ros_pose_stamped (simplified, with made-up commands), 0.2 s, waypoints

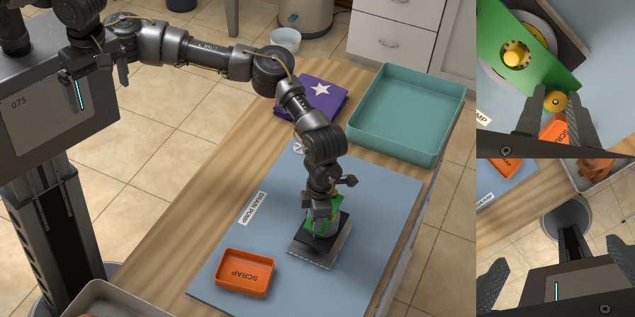R 315 38 1473, 0 0 -100, 0 -100 0, 110. L 611 415 1000, 0 1 -100, 78 -63 0, 25. Base. Camera 1213 -419 2281, -51 47 -72, 69 73 -1
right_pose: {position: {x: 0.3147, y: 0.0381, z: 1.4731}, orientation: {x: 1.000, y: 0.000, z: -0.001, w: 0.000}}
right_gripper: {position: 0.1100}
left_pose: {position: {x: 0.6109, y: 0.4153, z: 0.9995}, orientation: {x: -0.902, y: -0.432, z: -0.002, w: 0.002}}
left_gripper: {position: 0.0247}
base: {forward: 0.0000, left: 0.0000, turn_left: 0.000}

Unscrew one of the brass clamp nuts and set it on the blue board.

right_pose: {position: {x: 0.3142, y: 0.0375, z: 1.4732}, orientation: {x: 1.000, y: 0.000, z: -0.001, w: 0.000}}
left_pose: {position: {x: 0.6115, y: 0.4147, z: 1.0002}, orientation: {x: -0.982, y: -0.189, z: -0.002, w: 0.002}}
left_gripper: {position: 0.0397}
